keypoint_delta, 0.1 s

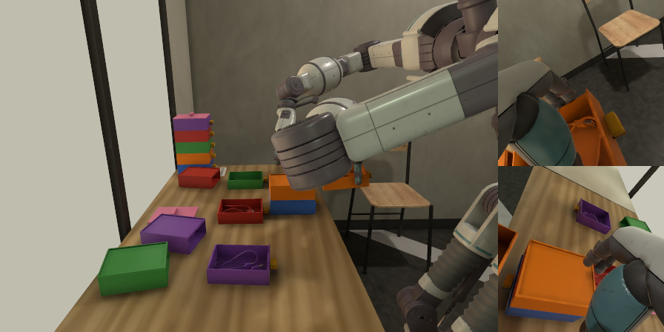R 133 333 1157, 2 100 1, -36 1 -93, 119, tips 22 -19 149, 30 135 151, 6 135 152. L 350 380 1072, 11 99 -1, -9 0 -100, 111, tips 21 14 152, 29 -118 155, 5 -117 154. Base. Camera 509, -1 31 95, 100 3 0

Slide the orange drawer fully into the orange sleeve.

R500500500t500500500i500500500m500499500 L499523499501500516499500487t499482504i500507501m500515499 B500500500
